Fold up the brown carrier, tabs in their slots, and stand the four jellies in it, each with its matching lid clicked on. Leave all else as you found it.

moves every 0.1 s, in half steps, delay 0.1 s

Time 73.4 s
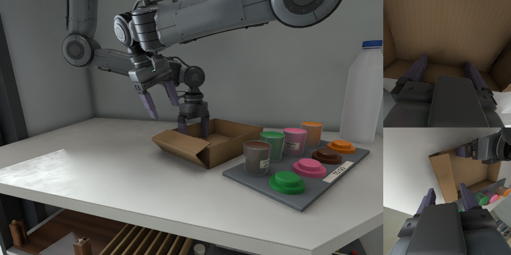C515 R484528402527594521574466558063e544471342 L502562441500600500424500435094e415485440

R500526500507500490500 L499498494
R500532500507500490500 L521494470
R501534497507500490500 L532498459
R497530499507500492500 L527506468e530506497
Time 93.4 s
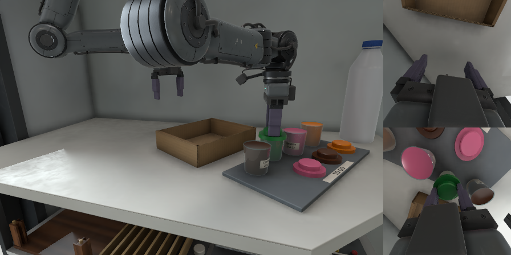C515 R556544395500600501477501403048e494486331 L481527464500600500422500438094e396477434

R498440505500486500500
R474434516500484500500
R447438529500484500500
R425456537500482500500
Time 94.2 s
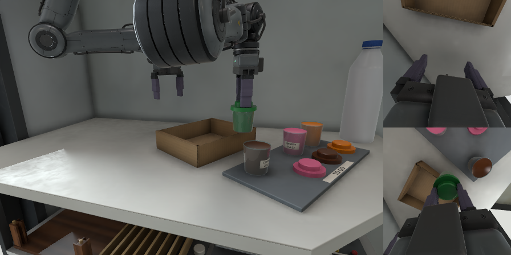C515 R535526406500600500499500400048e499486325 L480527464500600500422500438094e396478434

R409500546501484502500
R407500547501482502500
R410500548501482502500
R414502548501484502500
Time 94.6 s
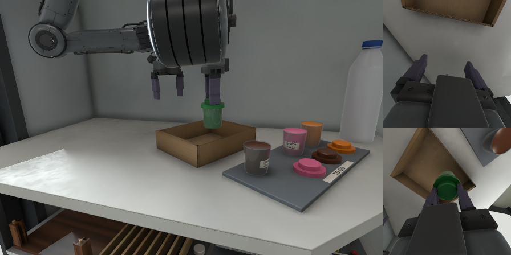C515 R515525417500600500512500401048e502486329 L480527464500600500422500438094e396477434

R421506543500484500500
R440510532500482500500
R461512520501484502500
R479508512501492502500
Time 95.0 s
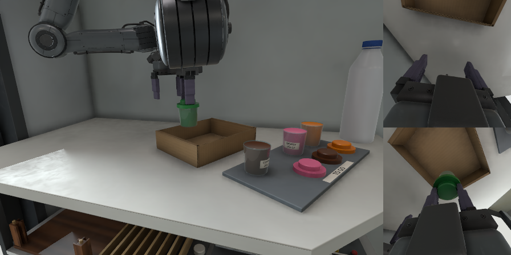C515 R498527426500600500525500403048e501486337 L480527464500600500422500438094e396477434

hold
hold
hold
hold
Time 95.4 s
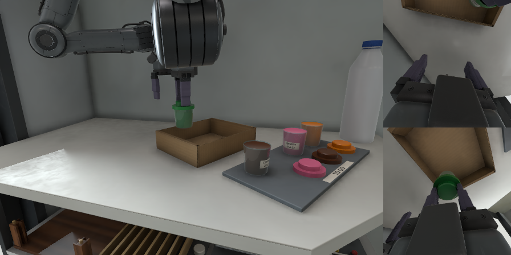C515 R495528427500600500529500404048e500486338 L480527464500600500422500438094e396477434

R500520500
R500544500
R499556498
R500556500
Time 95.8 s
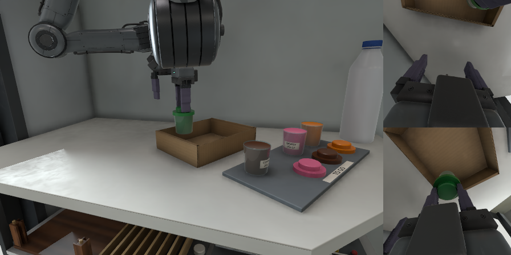C515 R495534427499600500529500404048e499486337 L480527464500600500422500438094e396477434

R500550500
R500538500
R500526500
R500516500500498500515
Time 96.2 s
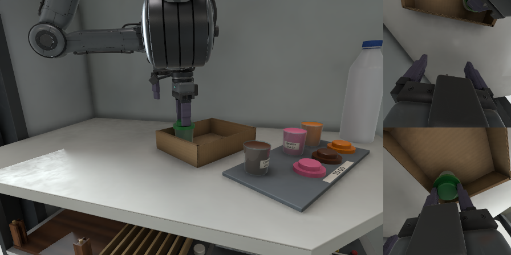C515 R495544427500600500529500404048e497486337 L480527464500600500422500438094e396477434

R500508500
hold
R502504499
hold
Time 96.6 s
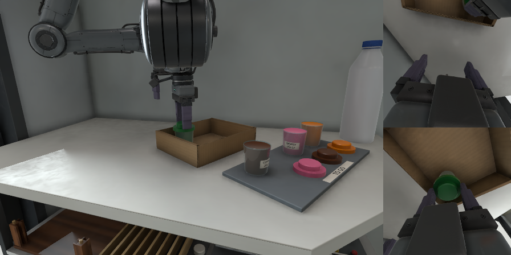C515 R495546427500600500529500404063e497486337 L480527464500600500422500438094e396477434

hold
hold
R515484493500508500500
R534468487500516500500
R562470476500516500500 L502500499
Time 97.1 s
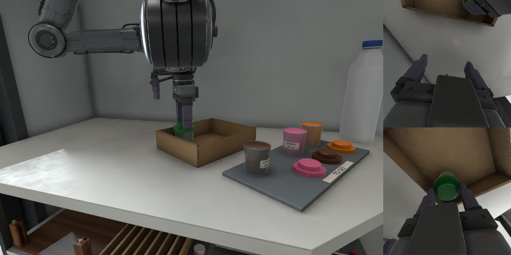C515 R496544427500600500527500404063e497487336 L480527464500600500422500438094e396477434

R584482468500516500500
R595492463500516500500
R598496464500516500500
R598498464499516498500
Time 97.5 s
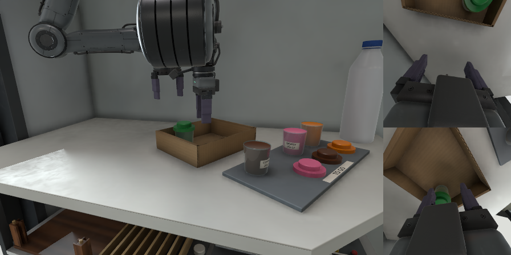C515 R514540420499600501515501401063e497486331 L481527464500600500422500438094e396477434

R599498461499516498500
R599498461500518500500
R597500462500518500500
R599502461499516498500
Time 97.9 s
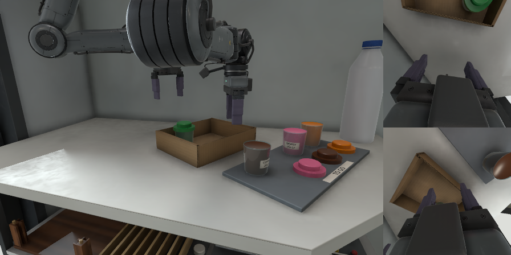C515 R536539412499600501501501400063e495486331 L481527464500600500422500438094e396477434

R601500462499516498500
R600500463499516498500
R598500464499516498500
R599500461500516500500
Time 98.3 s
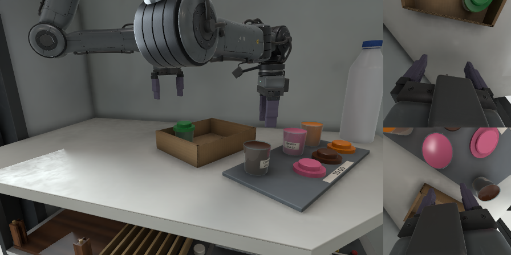C515 R558540403500600501489501401063e498486336 L481527464500600500422500438094e396477434

R599500461500516500500
R596502464499516498500
R590506465499518498500
R569512473499518498500
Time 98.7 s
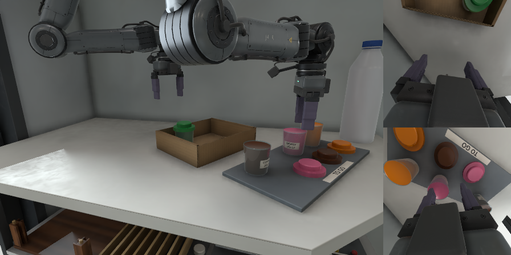C515 R580540395499600501477500403063e506486343 L481527464500600500422500438094e396477434

R544518482499514498500
R522514490500508500500
hold
hold
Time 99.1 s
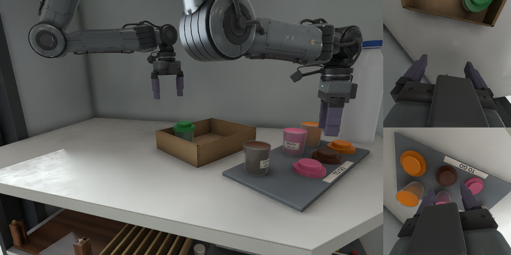C515 R591543390500600501467500406063e512484346 L480527464500600500422500438094e396477434

R498500501
hold
hold
R502520499
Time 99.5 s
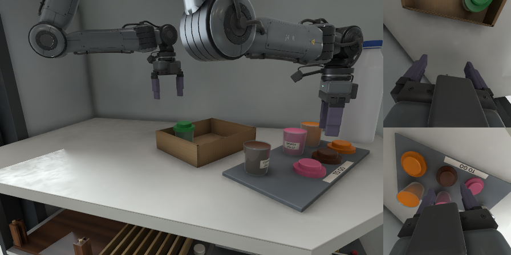C515 R591543390500600501466500406063e512484346 L481527464500600500422500438094e396477434

R504542498
R504554500
R504556500499502498500
R502548499
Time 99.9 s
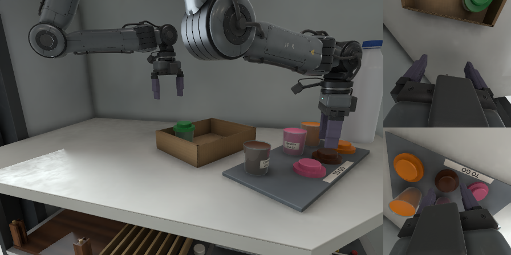C515 R592552390499600500466500406063e513484348 L481527464500600500422500438094e396477434

R501536497
R500520500
hold
hold
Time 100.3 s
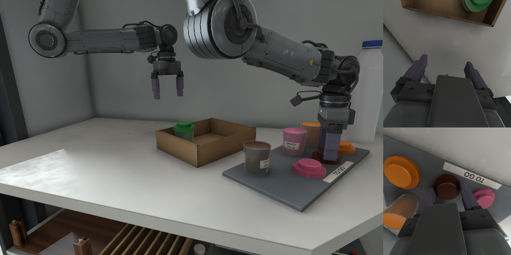C515 R592559390500600500466500406063e514484350 L481527464500600500422500438094e396477434

R500500500500500500482
hold
hold
hold
hold
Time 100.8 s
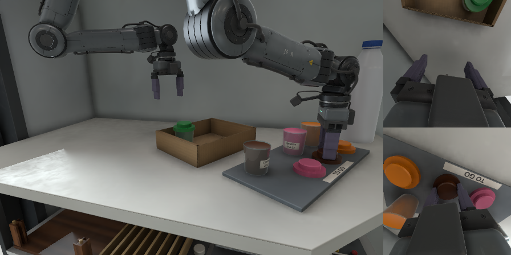C515 R592559390500600500466500406048e514484350 L481527464500600500422500438094e396477434

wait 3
R500476500
R500448500500498500500
R502424499
R501408497501498502500
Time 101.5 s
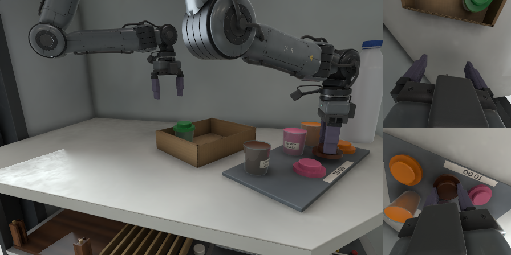C515 R592553390500600500466500406048e513484348 L481527464500600500422500438094e396477434

R500398500501496502500
R495398498
R472410491
R443430482498498501500
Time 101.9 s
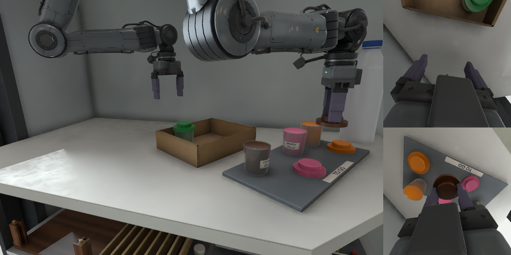C515 R591531390500600501468501405048e514484344 L481527464500600500422500438094e396477434

R419462472
R403488466500498500500e421510448
R395502465501496502500e410504444
R395504465e417496439
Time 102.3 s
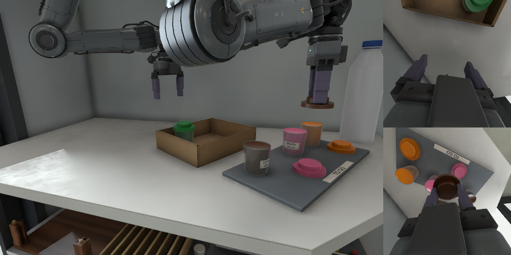C515 R575521384501600500469500405048e503486334 L481527464500600500422500438094e396478434

R400506465e421488433
R405514467500498500500e424482436
R431542475
R460566485499498503500
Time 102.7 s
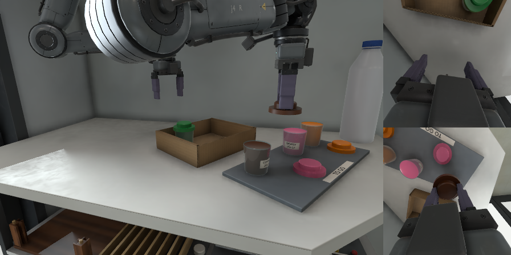C515 R553523376500600501471501404048e484484319 L480527464500600500422500438094e396478434

R483562497
R496546500500498500500
R500526500
hold
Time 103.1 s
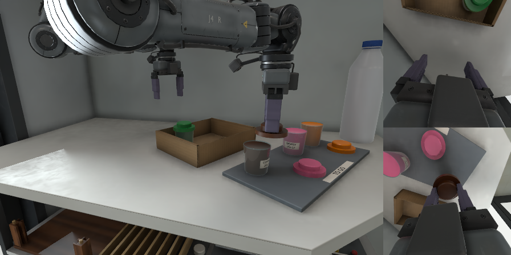C515 R547536375500600500473500404048e478482317 L481527464500600500422500438094e396478434

hold
hold
hold
R484502503
R466506507
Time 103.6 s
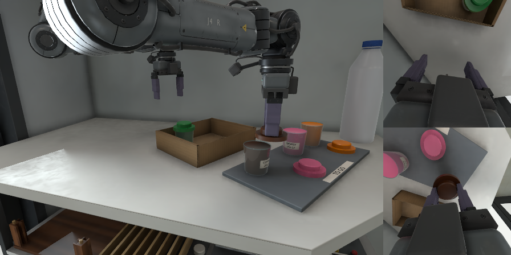C515 R547537375500600500473500404048e478482317 L481527464500600500422500438094e396478434

R463514506
R471518504
R484518503
R495516503
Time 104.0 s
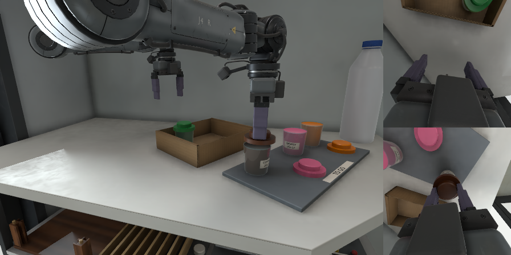C515 R540539376500600500473500404048e476481313 L481527464500600500422500438094e396478434

R500520500
R499524498
R497524497
R495524498
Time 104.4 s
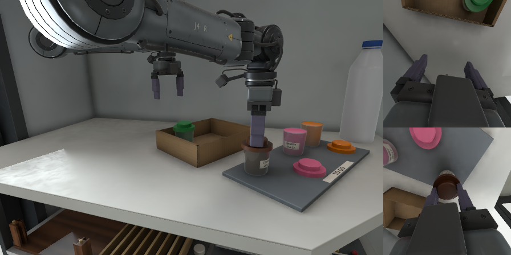C515 R540543376500600500473500404048e475481314 L481527464500600500422500438094e396478434

R494526496
hold
hold
R497504499
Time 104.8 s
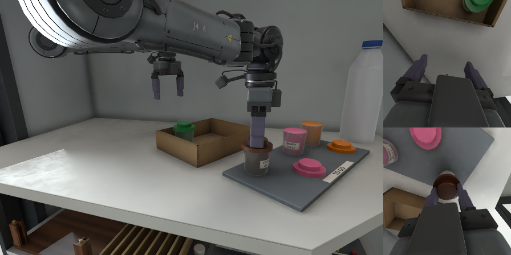C515 R540544376500600501473501404048e474480314 L481527464500600500422500438094e396477434

R498484501499498503500
R499458503500494500500
R501438511500488500500
R492434535500486500500
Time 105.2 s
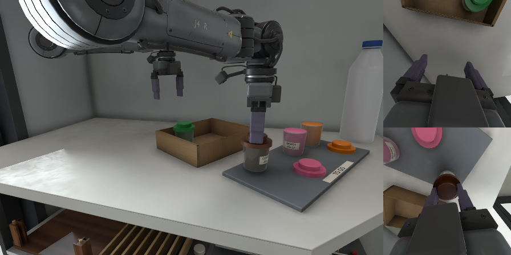C515 R539540376500600500475500403048e475481313 L480527464500600500422500438094e396478434

R481438564500486500500
R472456583500486500500
R471474595500486500500
R468486603501486502500
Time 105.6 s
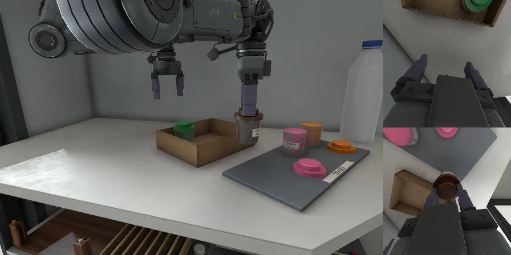C515 R536527389500600500486500401048e487483313 L481527464500600500422500438094e396478434

R469494605501486502500
R466498604500486500500
R468498603500486500500
R468500603501486502500
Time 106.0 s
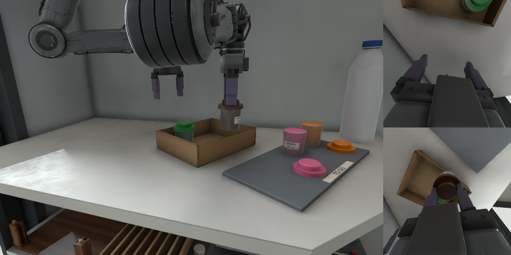C515 R528525411500600500497500400048e497486328 L481527464500600500422500438094e396478434

R468500603503486501500
R468502598502486499500
R473504590500484500500
R479508569501484502500
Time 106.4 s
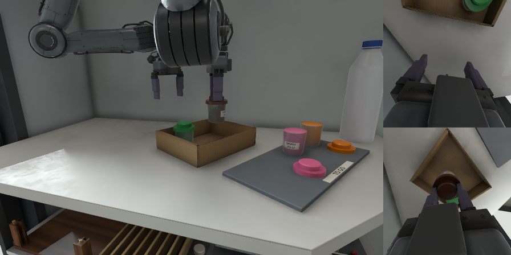C515 R521526434500600500507500400048e501486347 L480527464500600500422500438094e396478434

R484512547503488501500
R492510521502492499500
hold
hold
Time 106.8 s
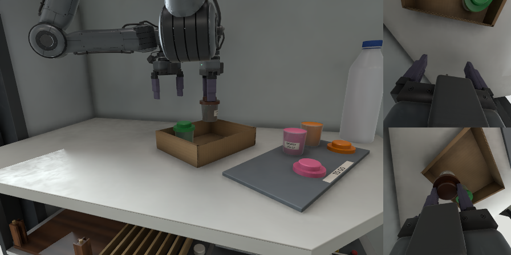C515 R518528445500600500517500401048e501484357 L480527464500600500422500438094e396478434

R500500500
hold
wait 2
R500520500
R500544500
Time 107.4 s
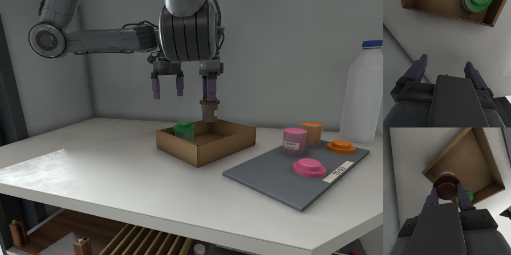C515 R518528445500600500517500401048e501484357 L481527464500600500422500438094e396478434

R499556498
R500556500
R500550500
R500538500
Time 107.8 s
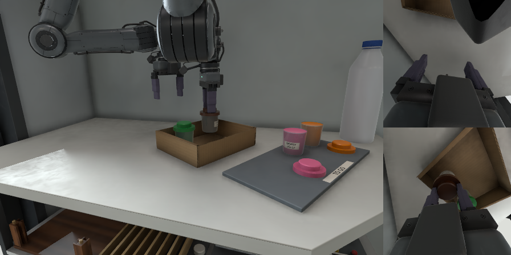C515 R518539445500600500517500401048e500484356 L481527464500600500422500438094e396478434

R500526500
R500518500500500500515
hold
hold
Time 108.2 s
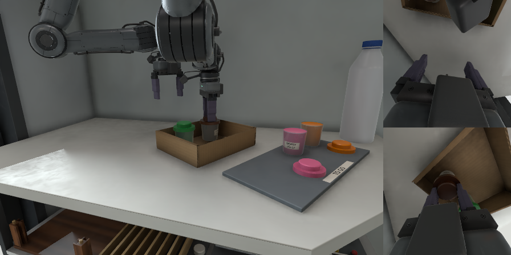C515 R518545445500600500517500401048e500484357 L481527464500600500422500438094e396478434

R499504498
hold
hold
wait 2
R509484487500508500500
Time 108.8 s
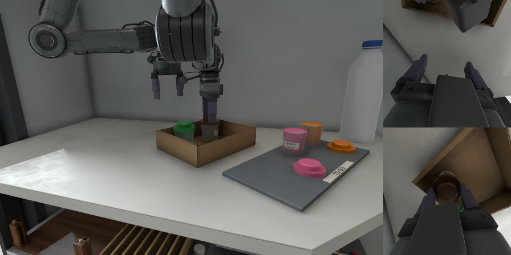C515 R518546445500600500517500401063e500484357 L481527464500600500422500438094e396478434

R520468471500514500500
R538470449500516500500
R554482431500516500500
R560490419500514500500
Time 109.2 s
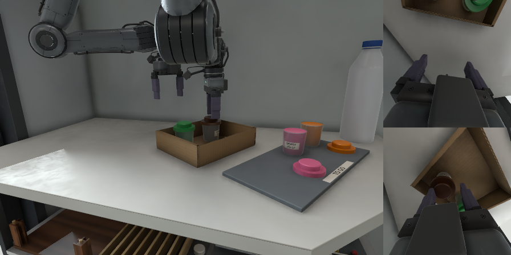C515 R522541439500600500509500400063e500485351 L480527464500600500422500438094e396478434

R561494417500514500500
R561498417500516500500
R561500417498516501500
R561500417498516501500
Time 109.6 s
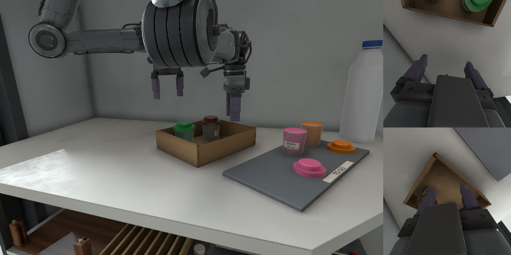C515 R536539421500600501497501400063e498487338 L481527464500600500422500438094e396478434

R561500417499516498500
R561502417499516498500
R561502417500516500500
R562500419500514500500
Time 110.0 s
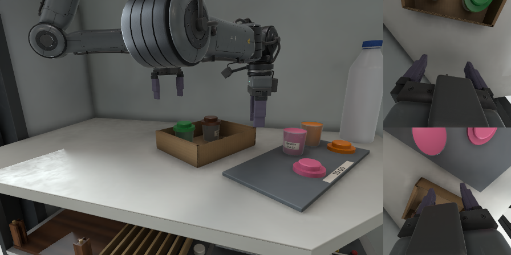C515 R550539402500600501485500401063e493486331 L480527464500600500422500438094e396478434

R562502419499514498500
R558504420497516499500
R554506426498516501500
R543512445500516500500
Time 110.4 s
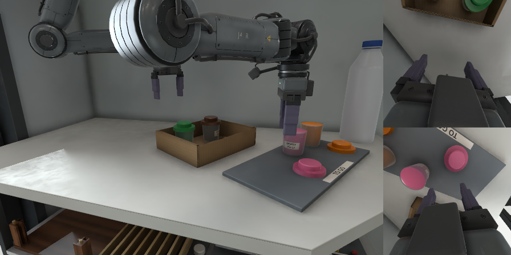C515 R563540383500600500473500404063e490486330 L481527464500600500422500438094e396478434

R529518462499514498500
R513514481499508498500
R504504494
hold
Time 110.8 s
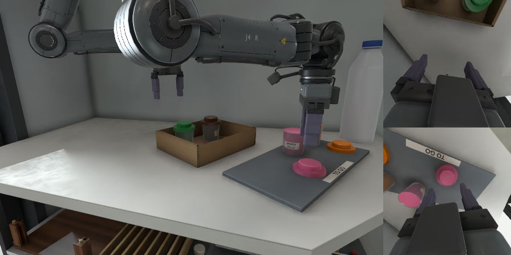C515 R570543374500600500464500407063e490486332 L481527464500600500422500438094e396478434

hold
hold
R504520498
R507540497500502500500
R507554497
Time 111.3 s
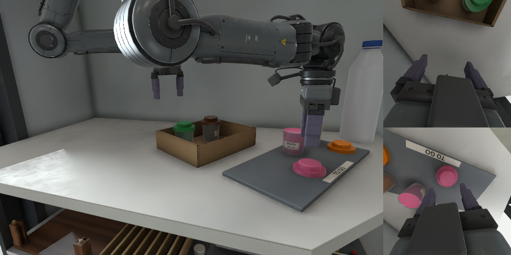C515 R570545374500600500464500407063e490486333 L481527464500600500422500438094e396478434

R505558497
R502550499
R500536500
R500520500
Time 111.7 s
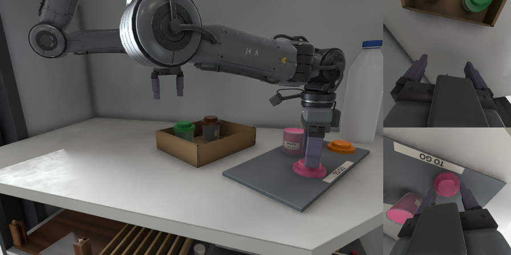C515 R571557374500600500463500407063e491486336 L481527464500600500422500438094e396478434

hold
hold
R500498500500500500483
R500500500
hold
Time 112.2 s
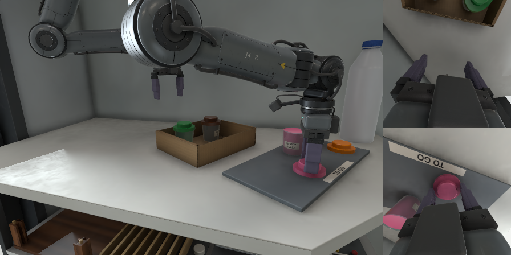C515 R571559374500600500463500407063e491486336 L481527464500600500422500438094e396478434

hold
hold
hold
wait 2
R500480500
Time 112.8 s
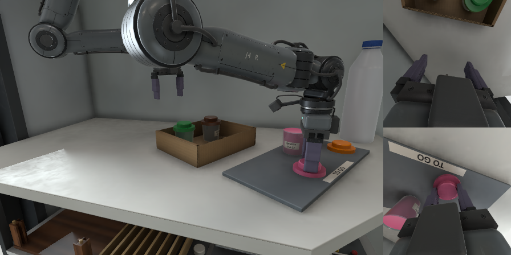C515 R571559374500600500463500407048e491486336 L481527464500600500422500438094e396478434

R500458500500496500500
R502442504500494500500
R504432514500494500500
R514430535500496500500
